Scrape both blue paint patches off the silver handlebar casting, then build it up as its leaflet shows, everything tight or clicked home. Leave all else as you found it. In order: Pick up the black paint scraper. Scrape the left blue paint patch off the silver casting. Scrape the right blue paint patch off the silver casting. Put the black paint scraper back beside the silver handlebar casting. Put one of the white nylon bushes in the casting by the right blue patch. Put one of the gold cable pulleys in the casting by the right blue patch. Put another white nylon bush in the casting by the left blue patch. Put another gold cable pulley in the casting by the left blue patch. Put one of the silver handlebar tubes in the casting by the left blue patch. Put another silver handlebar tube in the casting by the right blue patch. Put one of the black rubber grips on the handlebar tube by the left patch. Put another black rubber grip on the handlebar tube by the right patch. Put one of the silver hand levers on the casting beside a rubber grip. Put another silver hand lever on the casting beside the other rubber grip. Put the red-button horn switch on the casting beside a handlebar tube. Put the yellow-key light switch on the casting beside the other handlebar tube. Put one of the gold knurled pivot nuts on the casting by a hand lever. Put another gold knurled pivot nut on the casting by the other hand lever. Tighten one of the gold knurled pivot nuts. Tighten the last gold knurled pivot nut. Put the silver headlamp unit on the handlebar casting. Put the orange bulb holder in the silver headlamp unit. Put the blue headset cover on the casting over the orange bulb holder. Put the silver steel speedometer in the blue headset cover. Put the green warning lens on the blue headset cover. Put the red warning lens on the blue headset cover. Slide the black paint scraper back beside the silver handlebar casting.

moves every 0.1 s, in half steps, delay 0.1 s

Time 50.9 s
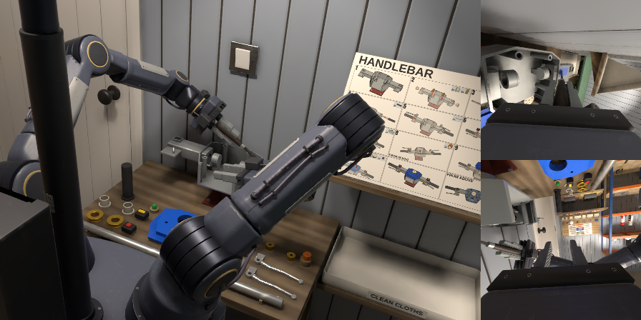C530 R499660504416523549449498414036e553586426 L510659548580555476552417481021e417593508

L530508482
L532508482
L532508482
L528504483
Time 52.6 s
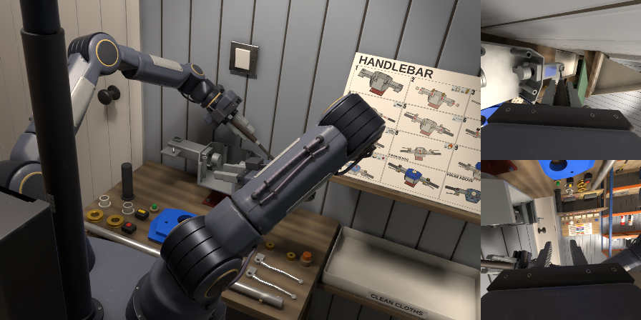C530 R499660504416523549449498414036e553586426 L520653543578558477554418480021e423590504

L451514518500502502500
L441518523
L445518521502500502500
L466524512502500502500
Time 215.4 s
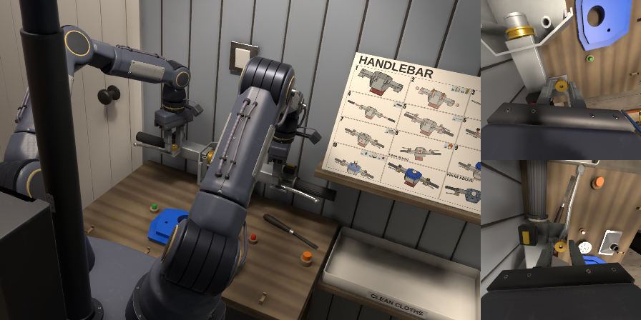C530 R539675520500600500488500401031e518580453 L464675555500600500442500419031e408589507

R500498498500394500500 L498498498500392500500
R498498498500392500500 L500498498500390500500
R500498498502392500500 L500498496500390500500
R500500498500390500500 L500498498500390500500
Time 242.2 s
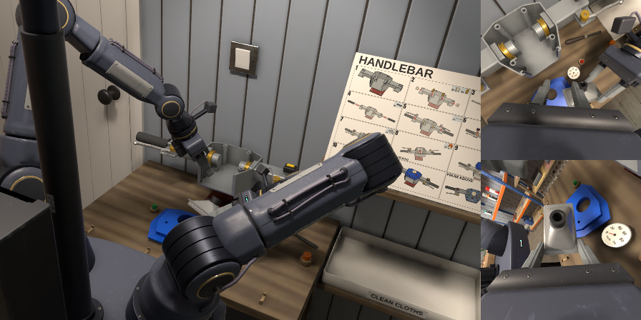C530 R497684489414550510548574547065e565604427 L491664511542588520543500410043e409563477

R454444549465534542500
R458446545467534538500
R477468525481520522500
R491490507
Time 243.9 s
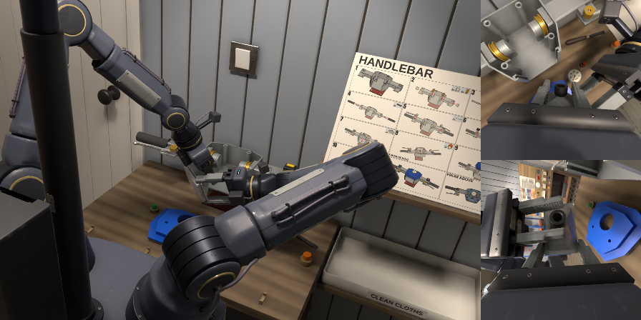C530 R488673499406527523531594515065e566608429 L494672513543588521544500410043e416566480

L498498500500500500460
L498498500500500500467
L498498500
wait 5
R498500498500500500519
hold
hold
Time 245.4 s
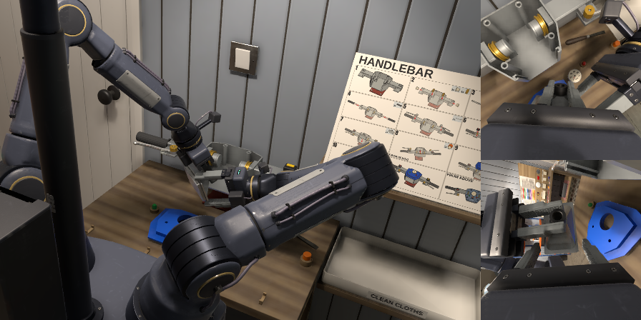C530 R487673499406527523531594515084e566609429 L494672513543588521544500410025e416566480

R542486489
R556484485502502498500
R554486484506502497500
R548492486513502496500 L504490517494490503500
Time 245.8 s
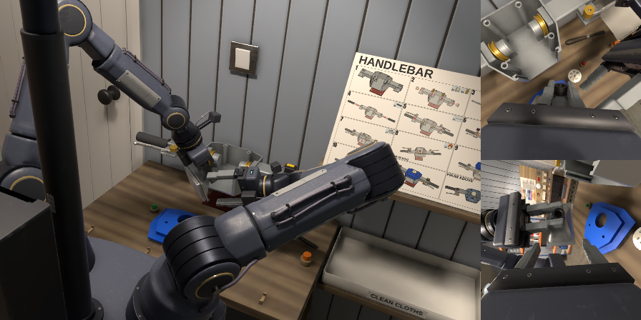C530 R497671497407527524531594516084e567606424 L494672513543588520544500410025e416566480

R548500486517502492500 L514478550482472512500
R559512483524504489460 L521468575474456519500
R575524479530504488460 L524462582475446521500
R590532475536504484460 L525462580479444524500
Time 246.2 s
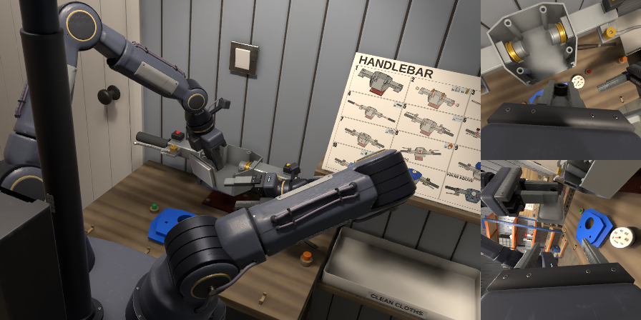C530 R512673493410529532539586531084e570606413 L498666527526595515569493428025e423571485

R594536475538504485500 L522468569485446522500
R595540477540502485500 L514488552492454519500
R595542477542500485472 L506514531494468513500
R591540479544498485500 L500524514497482506500
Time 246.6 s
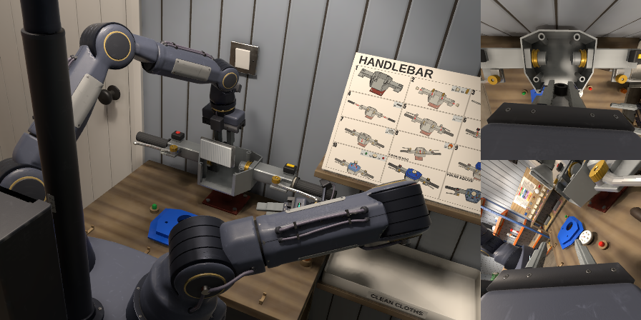C530 R531681489413529541548571552048e573613405 L502663538508599513589499453025e435578487

R591540481546498485500 L498512504500492502500
R589542479548500486500
R592544475552500486500
R582540476554500486500
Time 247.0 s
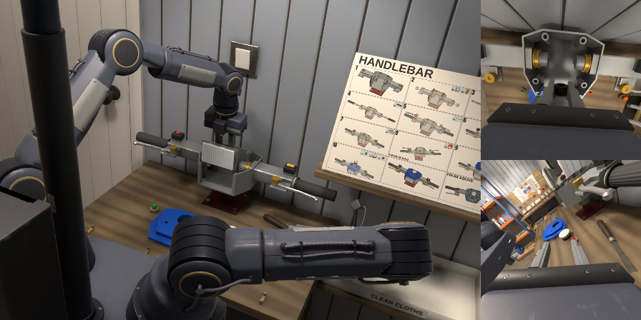C530 R554691483416520550554538575042e577633396 L502666539505599512591500459025e439581488

R567536480554500486500 L496498500
R542534489546502487500
R512534499537502490500
R495524505525500493500
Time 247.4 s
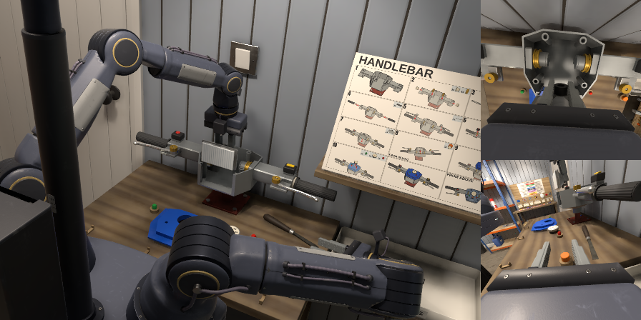C530 R565699481417508556556505583042e577650394 L502666539505599512591500459025e439581489

hold
hold
hold
hold
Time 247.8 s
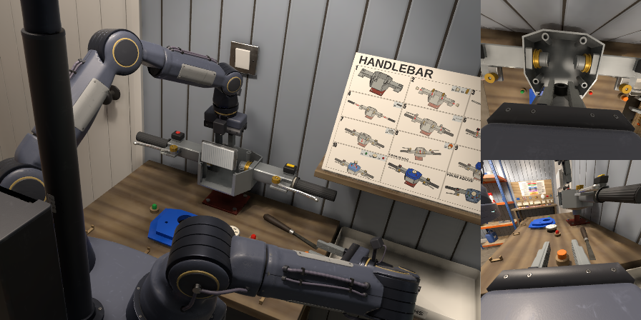C530 R564701481418507556556500583042e576652395 L502666539505599512591500459025e439581489

L498502498497500496500
L498506498493500491500
L496512498
L496516498496500498500
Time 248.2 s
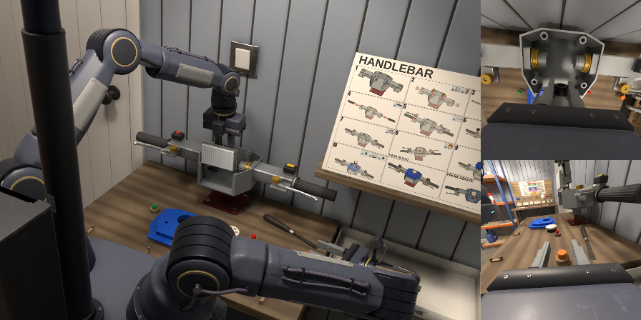C530 R564701481418507556556500583042e576652395 L502667539509599509591496459025e437582490

R498500498 L492512499
L488502503500500500500
L490498503502500502500
L494500501503500506500
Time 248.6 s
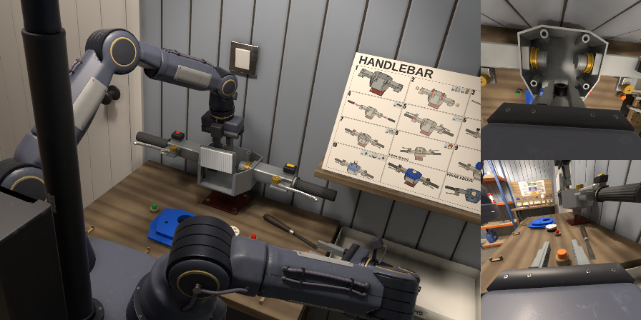C530 R564701481418507556556500583042e576652395 L502669539510599509591495459025e437582491

L494502499503502508500
L496504500503502506500
L496502500501500504500
hold
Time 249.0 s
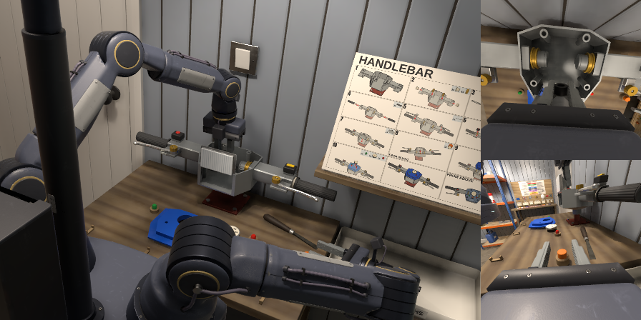C530 R564701481418507556556500583042e576652395 L502670539505599510591499459025e439583490

hold
L498514500
L498532498
R498498500 L498540498
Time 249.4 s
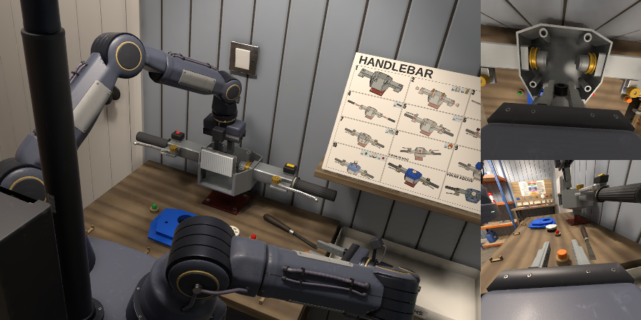C530 R564701481418507556556500583042e576652395 L502673539505599510591500459025e440584490

L498540498
L498540500
L498540500
L498530500
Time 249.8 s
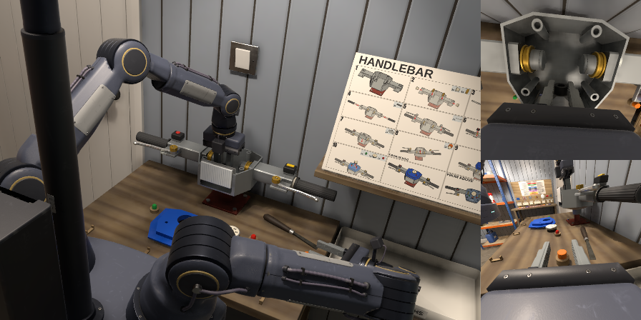C530 R564701481418507556556500583042e576652395 L502683539505599510591500459025e443588492

L498518500
L498504500
hold
hold
R489512505
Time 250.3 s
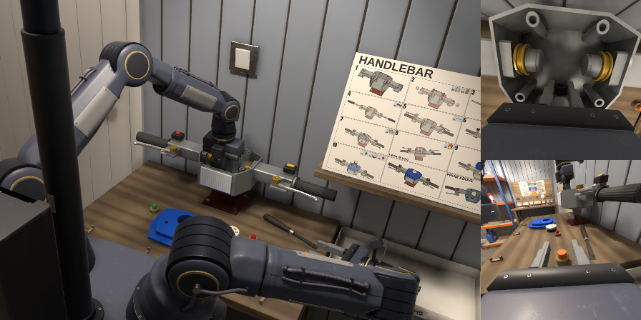C530 R564701481418507556556500583042e576652395 L502686539505599510591500459025e443589493

R483526510
R480530514
R480528512
R485520506
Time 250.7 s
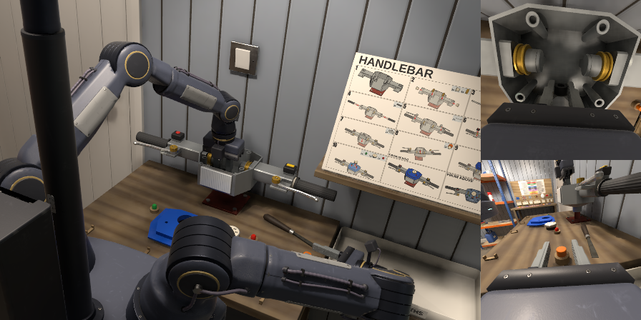C530 R561707484417507556556500583042e576656398 L502686539505599510591500459025e443589493

R494508503500500500460 L498502500502500500517
R498500502500500500460
R496498500500500500460
L498500500
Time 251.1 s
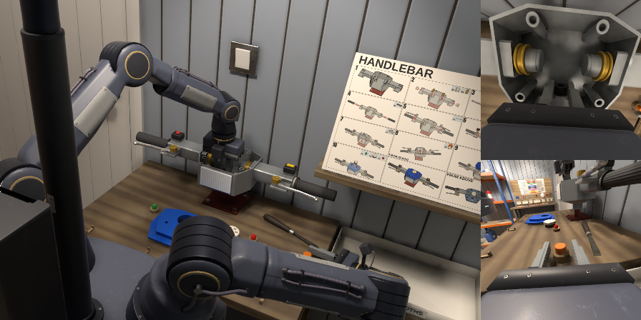C530 R560709485417507556556500583041e575657398 L502686539505599511591500459032e443589493

R498498498500500498473
hold
R498494500 L496492500
R498472500 L498468500
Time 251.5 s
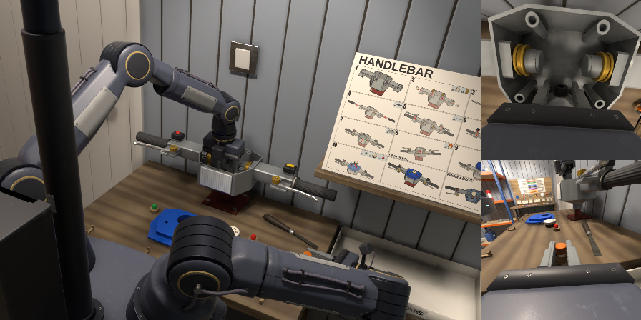C530 R560709484417507556556500583020e575657398 L502686539505599511591500459042e444589493

R496450500498502500500 L498442498500502500500
R486446498481504492500 L495436493500508500500
R470454498462504481500 L491444489500518500500
R448456500453506476500 L483462476500532504500
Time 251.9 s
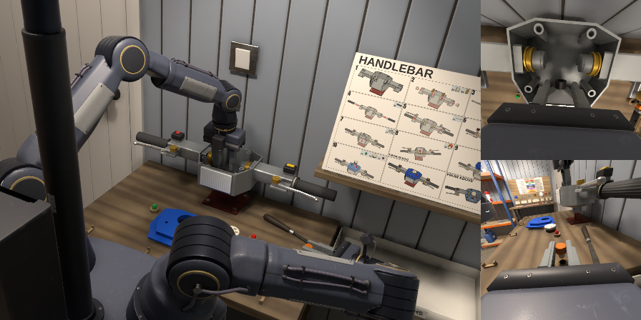C530 R559701485418513557557504582020e577648395 L502676539505599511590500456042e441585491

R427456501449508474500 L473480458499544506538
R415456506447510471500 L461494439499552506500e457468493
R408452513445514471500 L451504425499560506500
R411452521449516474500 L446518427497562508500
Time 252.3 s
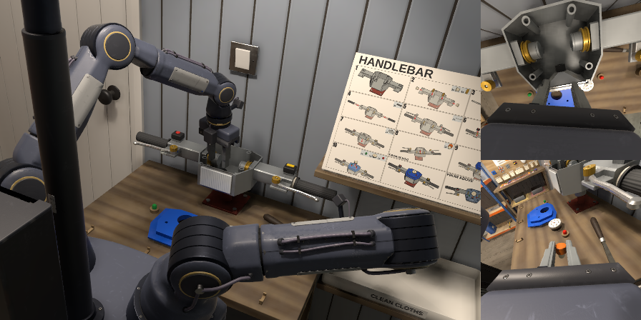C530 R545692486428549549565522573020e574614396 L497671530505599509572503430042e433578488

R417452532451518476500 L448528431497562508500
R430456544454520478500 L451540440497562508500
R439456553456522479500 L450550444497564508500
R450460562460524481500 L452556450495562505500
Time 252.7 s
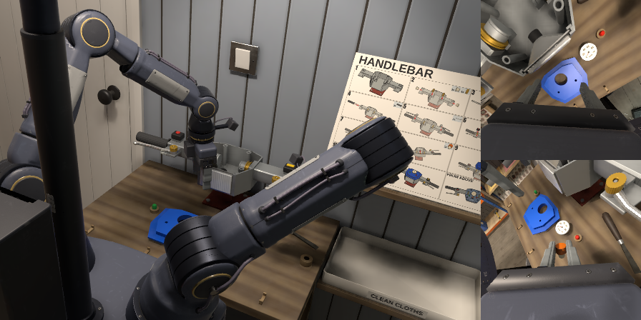C530 R526681494448579532581533549020e553582417 L485679514502600506525505403080e424573488

R457462575464528481500 L453562452495562505500
R459464586466532482500 L457568456496562503500
R462466594466534482500 L460568463496560503500
R464470600470534480500 L473564475498548504500
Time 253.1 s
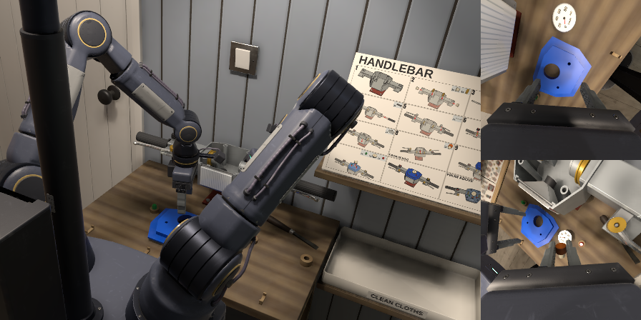C530 R517673511465592518593531521020e536577437 L475693504501600502478502402080e423577493

R465476603474536481500 L488556486498532502500
R467482601476538481500 L495532493498516500500
R468490599478540481500 L496510498500504500500
R469496585482538482500 L498498498
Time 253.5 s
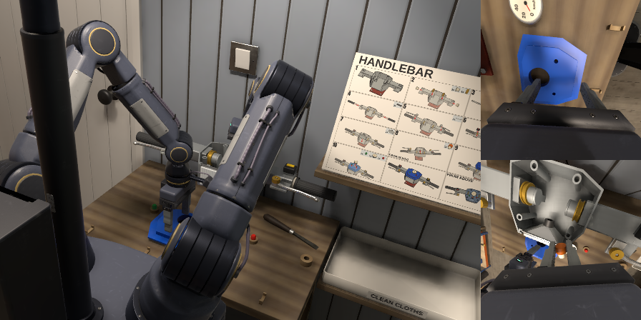C530 R510668534483598505598518489020e518587459 L473703501500600500458500409080e425581496

R476506564484536482500
R485520540486532484500
R493532521490526487500
R497544508495516493500
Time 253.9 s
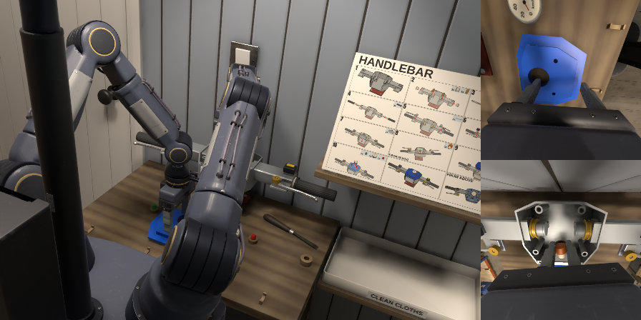C530 R505671546495600495593503463020e506601472 L472703501500600500458500409080e426581496

R498554500
R500558498500500500500
R500552498
R500530498
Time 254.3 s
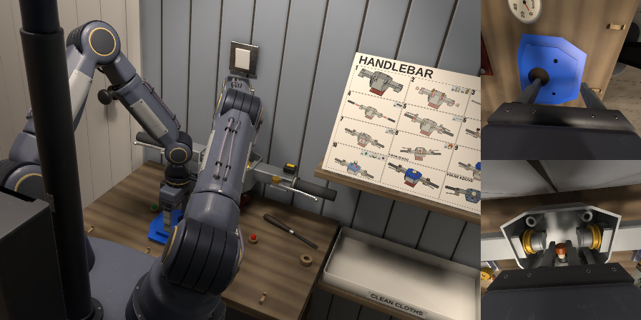C530 R505683547497600493591500459020e506607475 L472703501500600500458500409080e426581496

R500508496
hold
R500498498
hold
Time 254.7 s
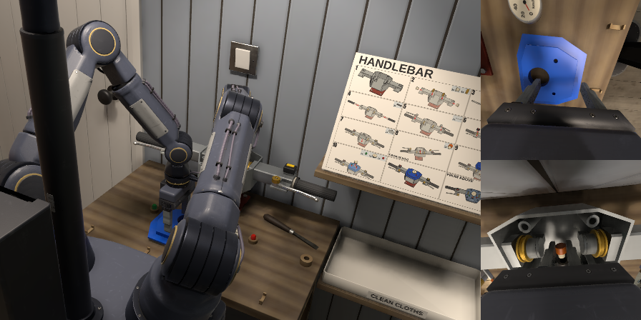C530 R505686547497600494591500459020e506607475 L472702501500600500458500409080e426581496

hold
R499496494
R499496490
R497496488
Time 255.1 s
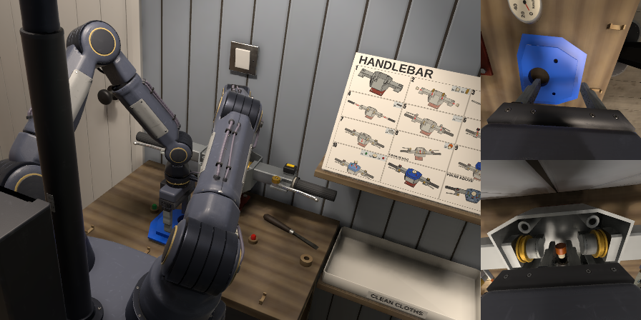C530 R505686547497600494591500459020e506606474 L472703501500600500458500409080e426581496

R496498485
R495498489
hold
hold
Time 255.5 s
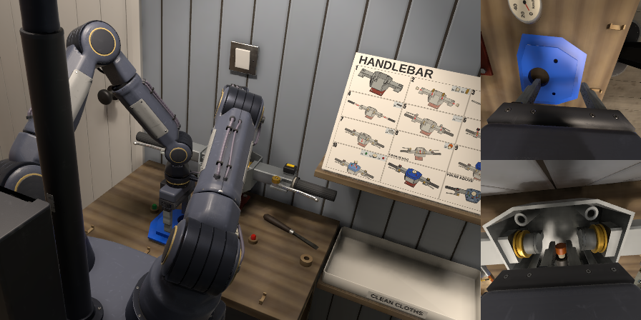C530 R505685545497600494591500459020e507604473 L472702501500600500458500409080e426581496

hold
R495500489
R491498479
R487500472
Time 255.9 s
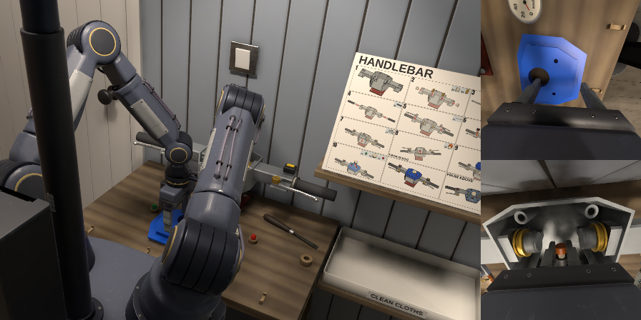C530 R504685544497600494591500459020e507603473 L473703501499600500458500409080e426581496

R487500472
R489502474
hold
hold
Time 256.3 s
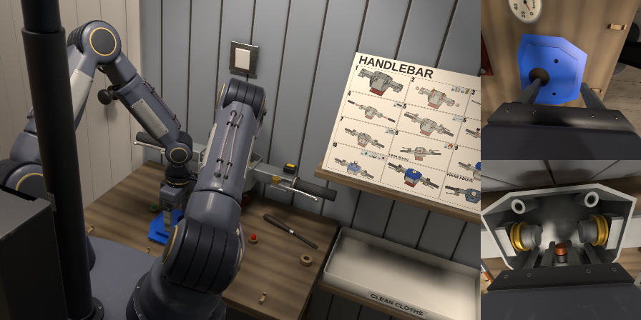C530 R503685542498600496591500459020e507598470 L473703502499600500458500409080e426581496

R494502485
R497502494
R502502502
R501502504
R501500504
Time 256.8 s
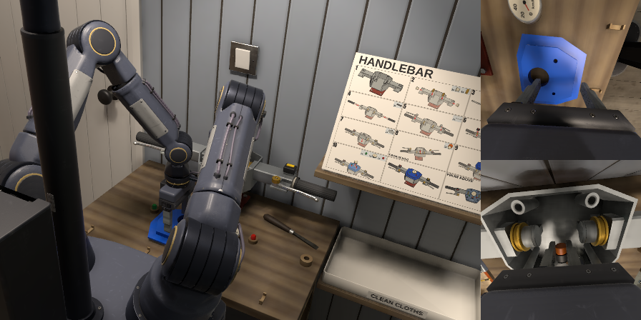C530 R503685542497600493591500459020e507601472 L472702501500600500458500409080e426581496

hold
L500500500
L500502500
L500516500
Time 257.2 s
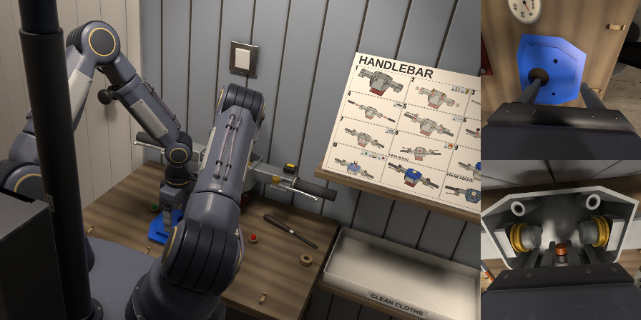C530 R503685542497600493591500459020e507601472 L472703501500600500458500409080e426581496

L498532498
L498538498
L498536500
L500524500
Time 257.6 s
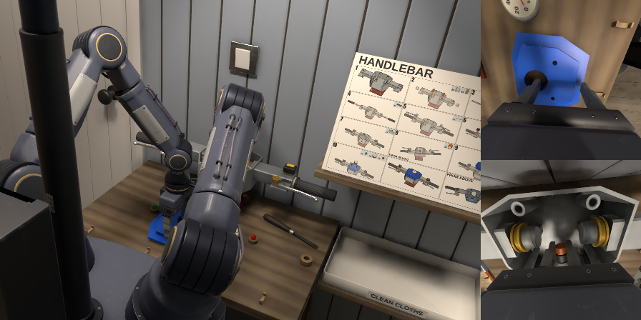C530 R504685542497600493591500459020e507602472 L472710501499600500458500409080e430586498

R502500502502500500516 L500510498500500500460
L500502498500500500460
L500500500500500500460
hold
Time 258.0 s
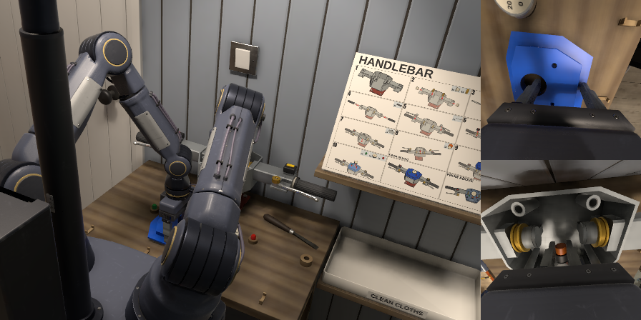C530 R504685543497600493591500459034e507602472 L473712502499600500458500409080e431587499

L498498498
L499498496500500500460
L498498498500500500490
L500498498500500500490
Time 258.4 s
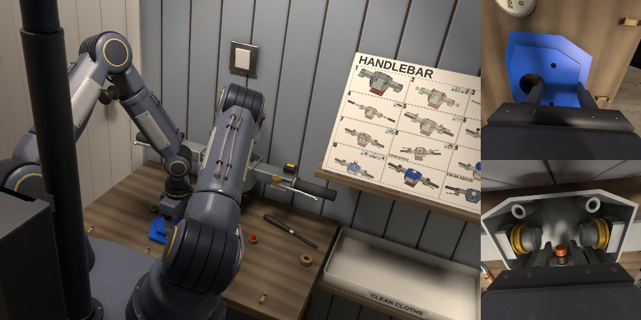C530 R504685543497600493591500459036e507602472 L472712502499600500458500409061e431587499

R500494498 L500494498500500500490
R500468500 L500474498
R502440502 L498452498502500498500
R508432499504494499500 L500432496504502499500
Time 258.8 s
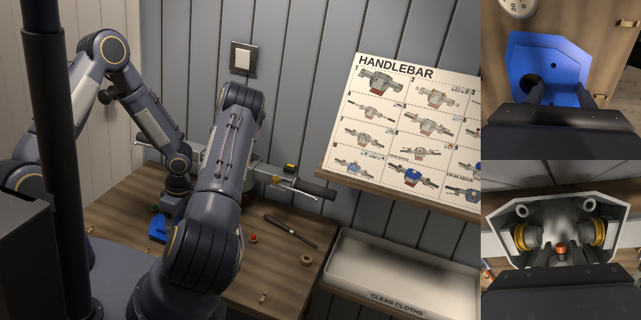C530 R504681543497600493591500459036e507601472 L473709502499600500458500409061e430586498

R521442493504488497500 L503420494504502499500
R543460477506484497500 L507408495506504499500
R561478463506480499538 L513402496508506497500
R575484447506478497500 L522402503508506497500
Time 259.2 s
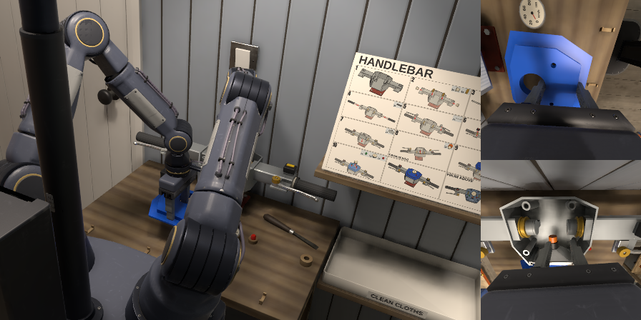C530 R511671540499600497595500468036e509593467 L473691501501600504456504410061e421576492

R578488435506476497500 L530408516508504497500
R574492424506474497500 L538422533
R562496421507472495500 L542438550
R544502423507470495500 L548450566498498500500
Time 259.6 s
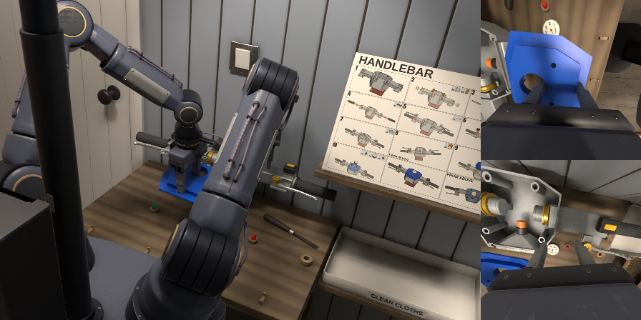C530 R529669524502600503599498490069e522578450 L482670508503600508454509412061e416570487

R523508430506468497500 L551460577496498501500
R503518442506468497500 L554468585496496501500
R487528454506468497500 L554474585496496501500
R466542468508464501500 L551480581496496501500
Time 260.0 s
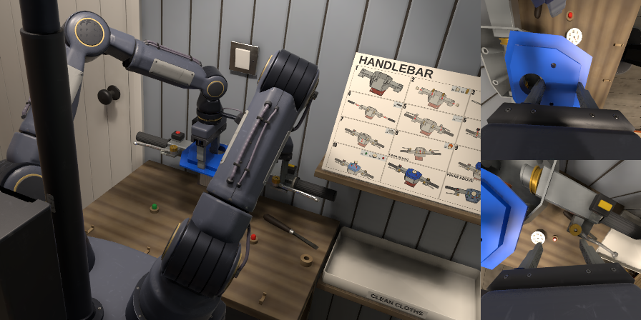C530 R531672512503600509599496511074e525573441 L492664524501600504456505410060e422576492

R450554478510462503500 L545486574498496500500
R435566484509460505500 L535496559498496500500
R427570487507462507500 L523508539498498500500
R433568484505466509500 L512526520498500500500
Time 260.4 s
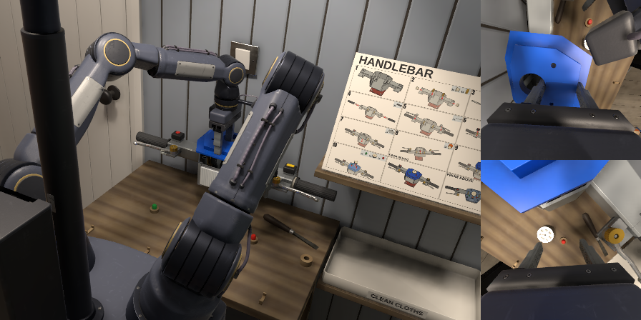C530 R518687508495599516590497543074e528575442 L502663539500600501458501409060e435590499

R444562481505470509500 L503536506
R463556485503478504500 L500524500
R481552492502486502500
R493532495502494502500 L498498500
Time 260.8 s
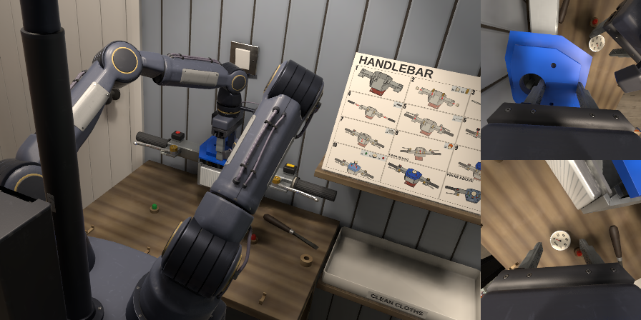C530 R509699505489598517582500557074e529579446 L503668540500600500458500409060e437593500

hold
hold
hold
L499502496
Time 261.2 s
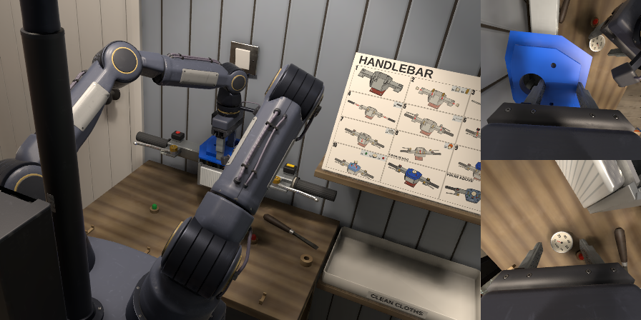C530 R509701505488598517581500558074e530582448 L503668540500600500458500409060e437593500

L497506496
L496510498
L496510498
L498506498
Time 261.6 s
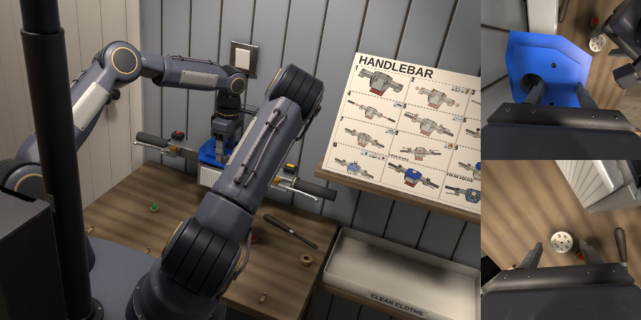C530 R509701505488598517581500558074e530582448 L502671540500600500458500409060e436593501

hold
hold
hold
L498510498
L498524498
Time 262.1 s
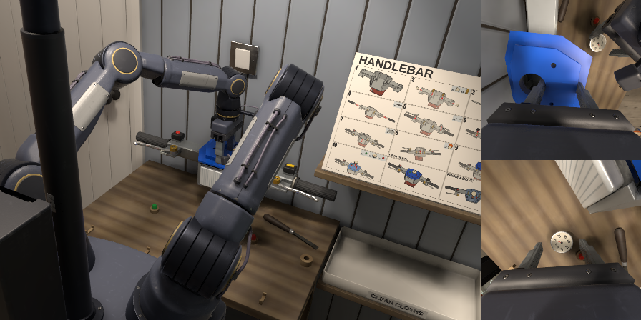C530 R509701505488598517581500558074e530582448 L503672540500600500458500409060e437594501

L498530500500500502500
L498538498
L498540498
hold
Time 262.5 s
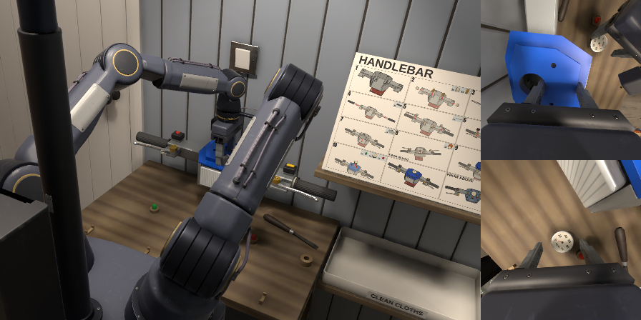C530 R509701504488598517581500558074e530582449 L503672540500600501458500409061e438595501

hold
L496536498
L496516498
L496496498
L498492498
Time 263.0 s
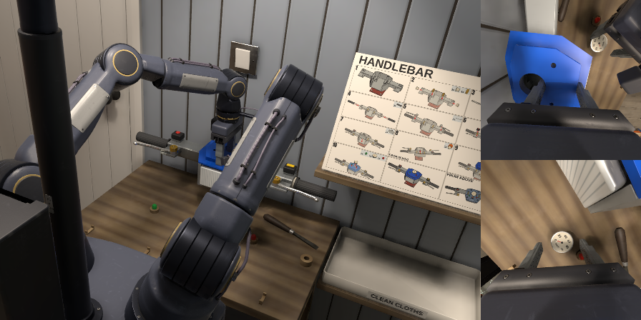C530 R509702505488598517581500558074e530582449 L503672540500600500458500409061e437594501

L498490498
hold
hold
R498518498
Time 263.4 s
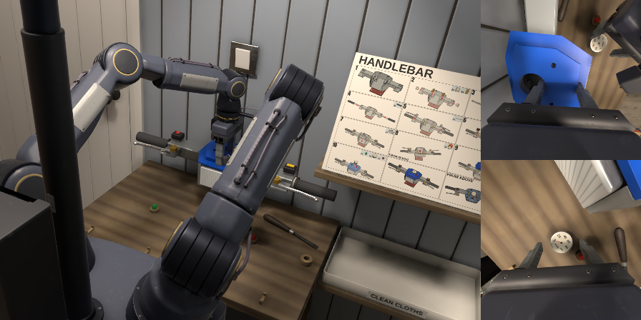C530 R509701505488598517581500558074e530582448 L503672540500600500458500409061e437594501

R500536498
R500540500
R498536500
R498524498
